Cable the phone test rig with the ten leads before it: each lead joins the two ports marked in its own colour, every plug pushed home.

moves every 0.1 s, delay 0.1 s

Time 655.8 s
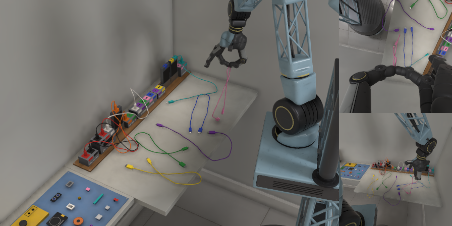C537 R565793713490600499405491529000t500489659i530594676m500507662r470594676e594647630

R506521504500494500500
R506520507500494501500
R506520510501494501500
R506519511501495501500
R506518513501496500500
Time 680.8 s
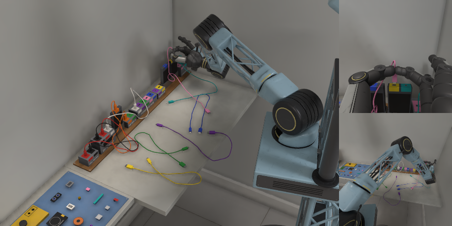C537 R500820793412491547546505588000t500488659i530594676m500507661r470595677e541736690

R497504501
R497503501
R497502501
R497502501
R499502500
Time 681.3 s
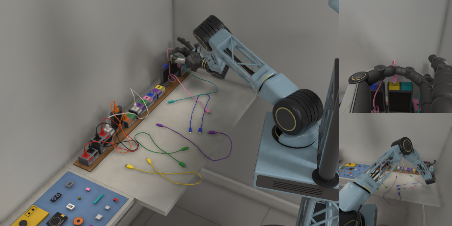C537 R498821794412492546546505589000t500488659i530594676m500507661r470595677e541737691

R501502500
hold
Rt500513491m500478485
Rt500515489m500475482
Rt500517488m500473479
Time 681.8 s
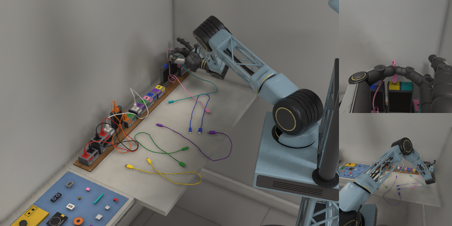C537 R498822794412491546546505589000t500488659i530594676m500507661r470595677e541738691

Rt500519486m500470476
Ri500501499r500501499
Rt500520486i500502499m500469475r500502499
Rt500520485m500468474
Rt500521485
Rt500521484m500467472
hold
Rt500522483m500466471r500499500
R500502500
Ri500499501r500499500
R501503499
hold
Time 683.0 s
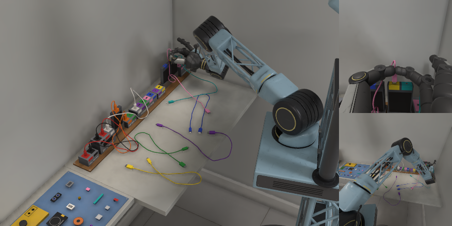C537 R498822794412491546546505589000t500488659i530596676m500507662r470595676e541738691

hold
hold
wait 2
R501503499
R502504498
R502505498
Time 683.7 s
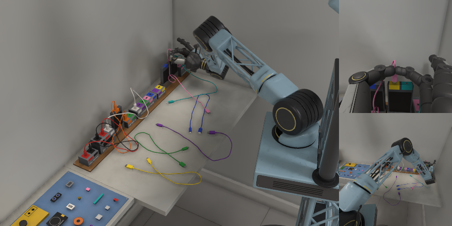C537 R498822794412491546546504589000t500488659i530595676m500507662r470595676e541738691

R501506498
R501508499
R501508499
hold
hold
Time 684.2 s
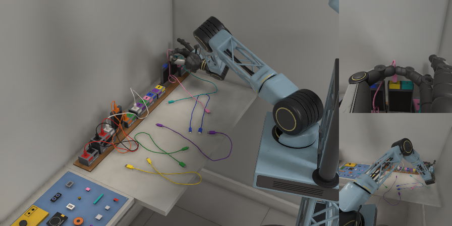C537 R498823794412491546546504589000t500488659i530595676m500507662r470595676e541739691

hold
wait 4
R502509499
R502511499
R501510499
Rt500521484m500468473
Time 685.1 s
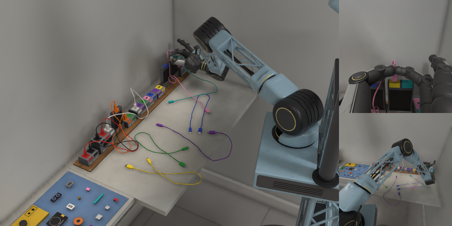C537 R499823794412491546546504589000t500488659i530595676m500507662r470595676e541739691

hold
Rt500522484i500501499m500467472
hold
Rt500523483i500500499m500466470
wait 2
R501504499
R500500500t500522483i500500501m500466471
Rt500516487i500507497m500474479r500507497e497500498
Rt500503495i500516492m500493492r500517491
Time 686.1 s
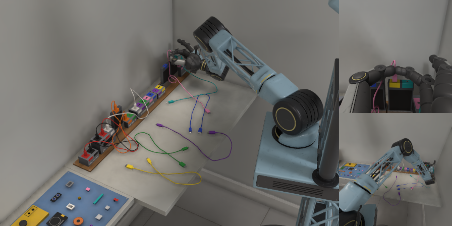C537 R498823794412491546546505589000t500488659i530596676m500507662r470595676e541739691

Rt500494498i500522487m500508497r500522487
R501500499t500492499i500516490m500510498
Rt500492500i500514489m500511500r500514489
Ri500509492m500506501
Rt500499500m500501501r500506495
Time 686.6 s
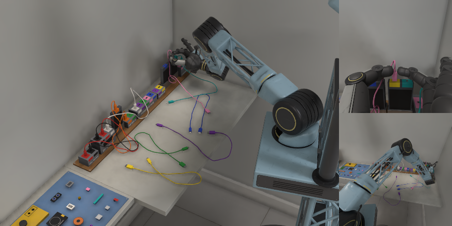C537 R499823794412492546546505589013t500481658i530620661m500517659r470621660e540739691

hold
R503499498
R506499497
R509499495
R511498494t500498500m500502500
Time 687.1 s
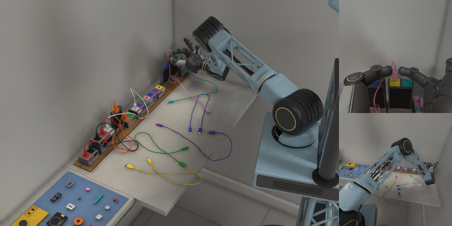C537 R500823793412492546546505589013t500481657i530625657m500517660r470625657e541738691

R514492491t500497500m500503500
R515485490499501500500e499483494
R510480490494507497500e487468479
R503478491487514494500e480451465
R497482492482518492500
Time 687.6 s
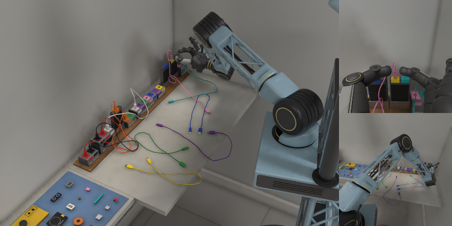C537 R507817789415497553552508585019t500478657i530625657m500520660r470625657e537725683

R497489495480521492500
R496495498479522492500
R495496498479521493500
R496496498480520494500e497460463
R496497498480519494500e499466468
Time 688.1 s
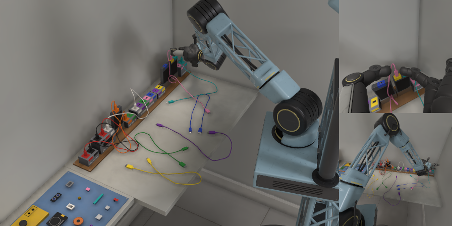C537 R506813787440529575580525555019t500478657i530625657m500520660r470625657e534700664

R495497499480519495500e503469473
R495496500480519495500e508473481
R495497500480518495500e513477489
R495497501480518495500
R496497502480518496500
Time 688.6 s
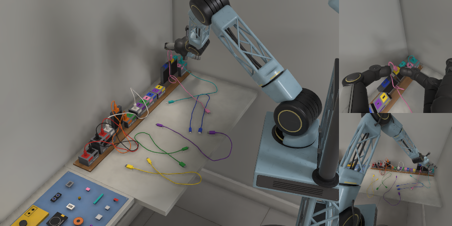C537 R504812787468559574594531515019t500478657i530625657m500520660r470625657e539687656

R496497502481517496500
R497497503481516496500e518498517
R496499502480515496500e509507517
R495500502479515496500e502516520
R494501503479515496500e499524524
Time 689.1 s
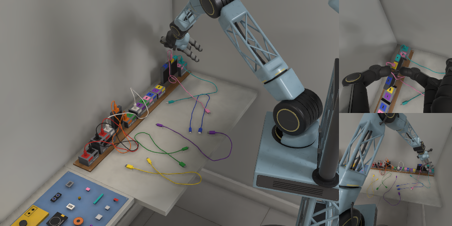C537 R503812788494583555594523477019t500478657i530625656m500520660r470625657e545688664

R494503504480514496500e498531528
R494506505481512496500e496538530
R493508506482511496500e495544532
R492512506488507497500e495539525
R493515505e496526515
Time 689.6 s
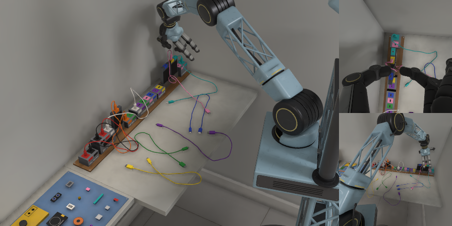C537 R499814789510597524587504450019t500478657i530625656m500520660r470625657e543706678

R495511502499500500500
hold
hold
hold
R500500500
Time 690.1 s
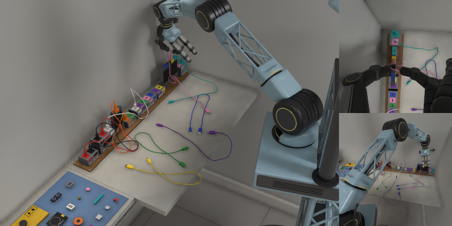C537 R498818790511597522586502450019t500478657i530625657m500520660r470625657e542709679

hold
hold
R500501505500500499500
R501504510500499499500
R501510512
R502515509
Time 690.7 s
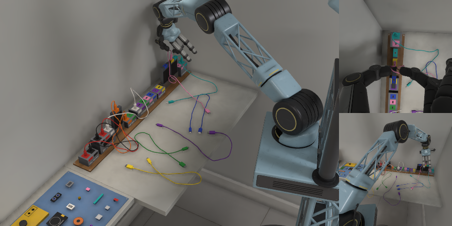C537 R498820793511597522587501451019t500478657i530625657m500520660r470625657e542714682

R501517506500500500500
R501519504
R501517504t500500501
R501514502
R500509499
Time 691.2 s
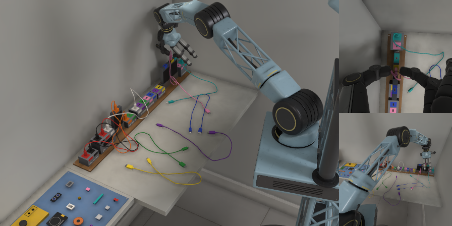C537 R498829796511597522587501451019t500478658i530625657m500520660r470625657e541720685

R498505497
R497502495
R498501495
hold
R499499499
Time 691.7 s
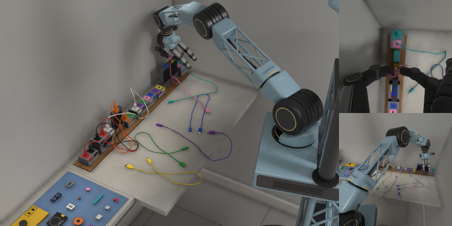C537 R498830794511597522587501451019t500478658i530625657m500520660r470625657e541720684

hold
hold
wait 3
Rt500504500m500496500
Rt500505500m500495500
Rt500505500m500495500
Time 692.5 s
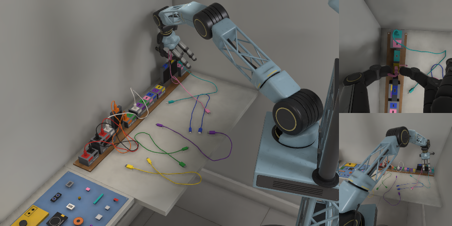C537 R497830794511597522587501451014t500480658i530625657m500517660r470625657e540720684

Rt500504500m500495500
Rt500504500m500495500
Rt500504500m500500499
Rt500504499m500501499
Rt500505499
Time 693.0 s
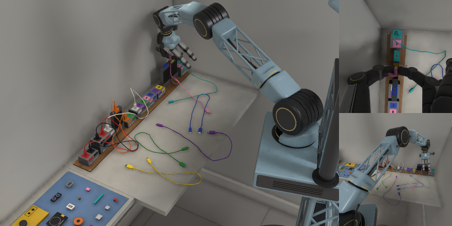C537 R497830794511597522587501451007t500485659i530625657m500515660r470625657e540720684

hold
Rt500503497i500499502m500492496r500499501
Rt500510492i500495504m500479488r500496503
Rt500517487i500493506m500469479r500493506
Rt500519486i500492506m500468477r500493506
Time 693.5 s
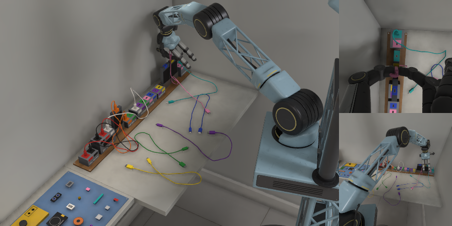C537 R498831794511597522587501451002t500488657i530621660m500513659r470621660e540720684

Ri500492506r500492506
Rt500519487i500492506r500492506
Ri500492505r500492506
Ri500492505m500468477r500492505
Ri500492505
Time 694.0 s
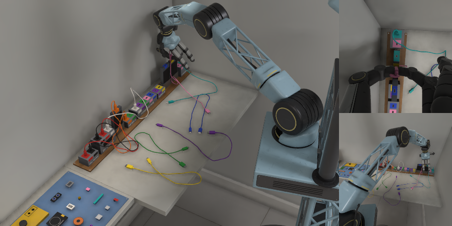C537 R498831794511597522587501451002t500489657i530608669m500513659r470609669e540720684

Ri500492505r500497502
R500498500t500519486i500492504r500495503
R500496500i500491504
R500494500i500493503r500498501
R500492500r500499500
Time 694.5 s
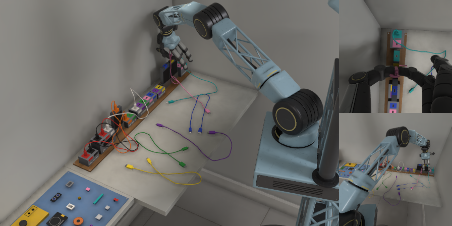C537 R498830794511597522587501451001t500489657i530596675m500513660r470602674e541720684

R500489500t500520486m500467476r500499500
R500485500r500497501
R501484498r500496502
R508489495
R518490492r500496502
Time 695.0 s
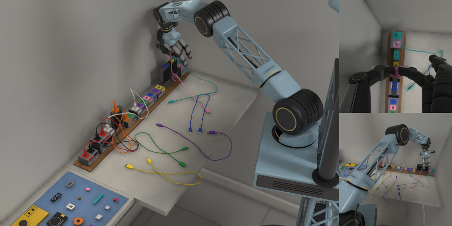C537 R499824793511597522587501451001t500489657i530595676m500513660r470598675e541715682

R532486491
R542484494
R542497507
R533516521e518509519
R518536528499501500500
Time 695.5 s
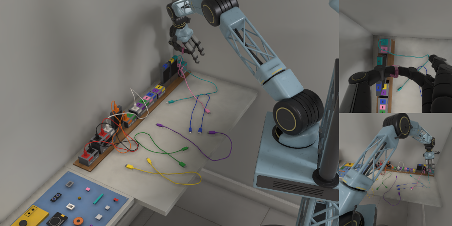C537 R517822795511597522587501451001t500489657i530595676m500513660r470596676e550706683

R505544527
R492544522
R486540519
R486530513
R489518507501500501500
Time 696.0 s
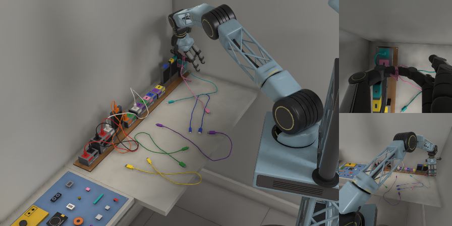C537 R514843806511597521587500450001t500489657i530595676m500513660r470596676e549729693

R493506503
hold
R500500500
hold
hold
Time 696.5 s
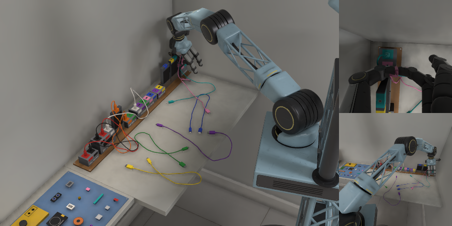C537 R513845807511597522587502450001t500489657i530595676m500513660r470596676e548732694

hold
hold
R497502502498500498500
R495504504496500495500
R493506504
R493503504
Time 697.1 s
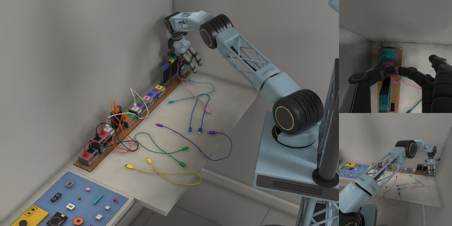C537 R511847808515597518586496450001t500489657i530595676m500513660r470596676e547741696

R494500504
R494501504
R493501505
R493500505
R496501503
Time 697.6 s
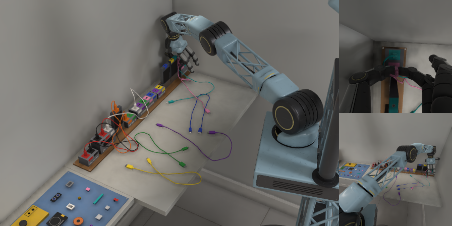C537 R507847810515597518587496450001t500489657i530595676m500513660r470596676e548749698

R498504500
R499503499
R499502499
R500502500
R500502500
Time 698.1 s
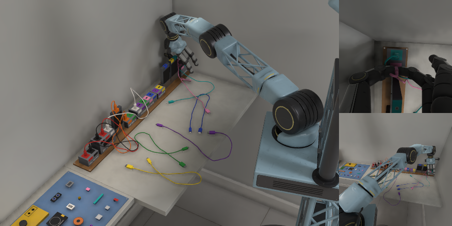C537 R507848810515597518587496450001t500489657i530595676m500513660r470596676e548750698

R500502500
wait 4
R500503500
R500505500
R500507500
R500508499
hold
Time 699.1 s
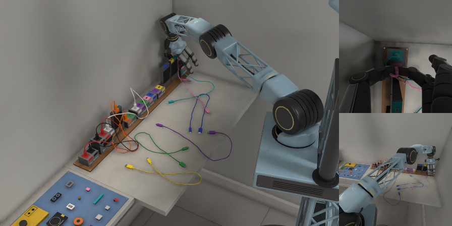C537 R507849810515597519587496450002t500489657i530595676m500513660r470596676e548751698

hold
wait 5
R500508500
R500510500
R500512500
R500513500
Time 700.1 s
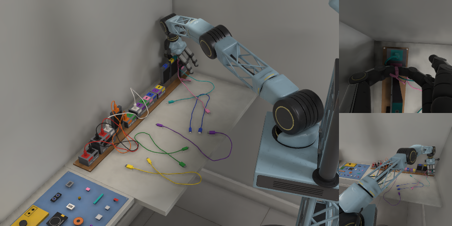C537 R507849810515597519587497450002t500489657i530595676m500514660r470596676e548752698

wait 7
R500511500
hold
R500509500
R500506500
R500503500
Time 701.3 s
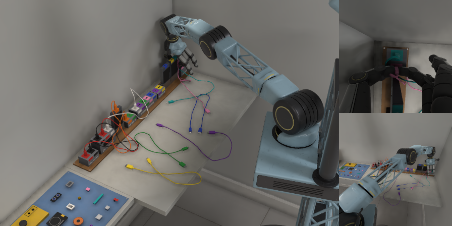C537 R507850810515597519587496450002t500489657i530595676m500514660r470596676e547752698

R500501500
R500500500
R500499500
hold
R500499500
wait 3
Rt500517488i500503499m500470479r500502499
Rt500507494i500514493m500483489r500513493
Rt500494500i500518490m500500498r500521487
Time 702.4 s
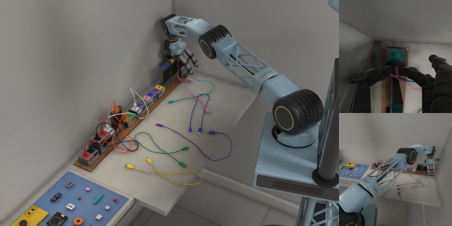C537 R507850810515597518587496450001t500489657i530596675m500513660r470597676e547751698

Rt500489501i500522486m500507500r500519488
Rt500489501i500519487m500508500r500516489
Rt500490501i500512491m500508501r500511491
Rt500493501m500503501
Rt500494500i500501499m500500501
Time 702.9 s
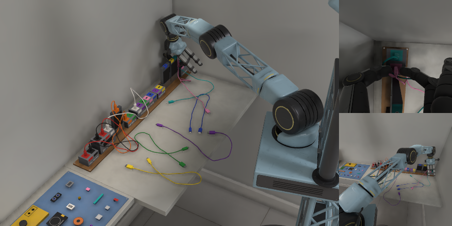C537 R507850810515597518587496450020t500478658i530624658m500521660r470622659e548751698

R498496500m500499500r500504497
R498492498t500496501m500499500
R497485497r500502498
R497480495i500502498
R497475494t500499501
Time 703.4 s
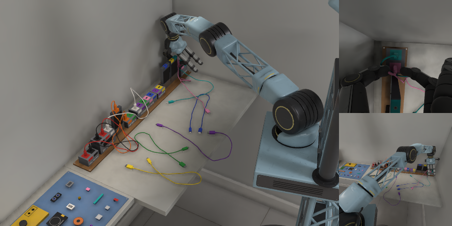C537 R507847810514597518587497450022t500475658i530623659m500521660r470625657e547747697

R497470492
R501470490t500504500i500502498m500497500
R509475489t500503498m500496498r500499501
R515478482499501500500t500510495i500499501m500486493r500495504
R519477471498504501500t500502499i500502498m500498499r500499500e493449475
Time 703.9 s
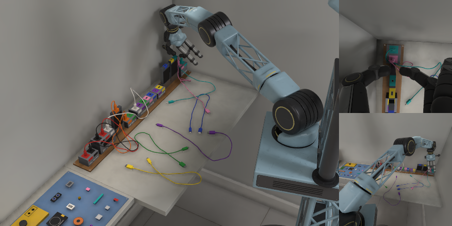C537 R508832805514597519587497450017t500477658i530622659m500517659r470624657e546727691

R517476460497507502500t500508497i500500499m500489495r500497503e483451465
R508482450496513504500t500512494i500496503m500483490r500494505e482457463
R499493444494518506500t500499502i500505496m500506503r500502498e488463467
R490504442492521506500i500503497e491473474
R483514443492521506500r500506495e491483480
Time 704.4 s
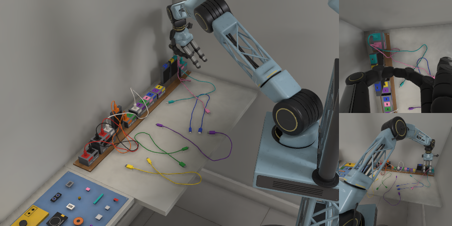C537 R513824781510599510574500433002t500484655i530619662m500509656r470620660e540704674

R479523445491521505500i500505496
R478529448491520504500i500509492
R478535454491519503500e477513486
R479541459492516503500i500505496e468524484
R483547468494511502500e473528491
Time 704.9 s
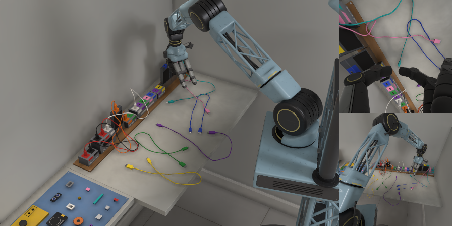C537 R503838754502600494545494411014t500480658i530623658m500517660r470625657e530707665

R489546479497507501500i500501499e479529496
R495536490e483526498
R497524495499501500500e489518499
R499510498e496508501
Re500502501
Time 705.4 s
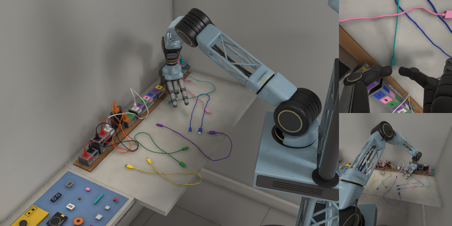C537 R498856746501599490537490408014t500480658i530625657m500517660r470625657e522718664

hold
hold
hold
hold
hold
R503504502500501500500
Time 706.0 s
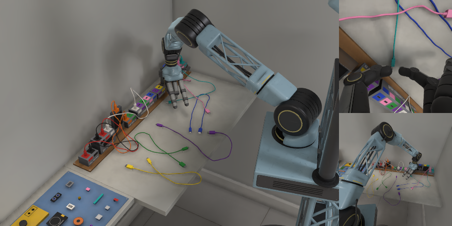C537 R499857746501599490537490408014t500480658i530625657m500517660r470625657e522717664

R507508503500502500500
R509511504500503500500
R508510504500503501500
R507510503
R507510503500502500500
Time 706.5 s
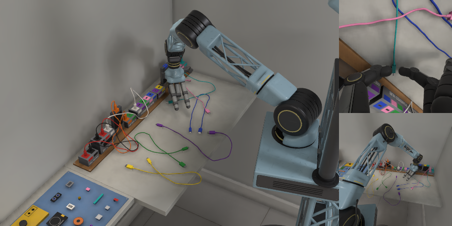C537 R502861748499599490533490406014t500480658i530625657m500517660r470625657e523720667

R504510501
R502509500
R500507500
R500506500
R499505500
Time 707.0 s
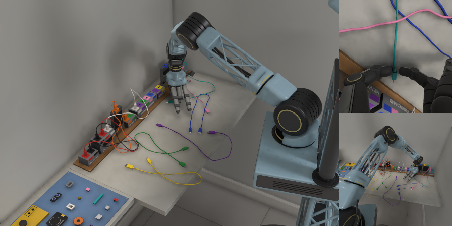C537 R504866748500599489532490406015t500480658i530625657m500517660r470625657e523723668

R500505500
R500504500
R500503500
hold
hold
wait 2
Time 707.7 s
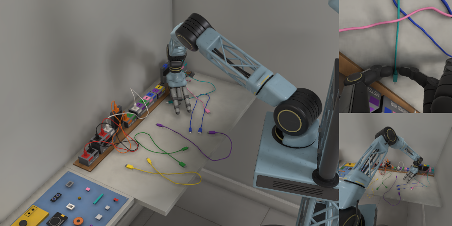C537 R504867749500599490532491406014t500481657i530625657m500517660r470625657e523724669

hold
R500500499t500499502
R500498499t500500501m500499500
Rt500504501m500496501
Rt500505500
Rt500505500m500495500
Rt500504500m500495500
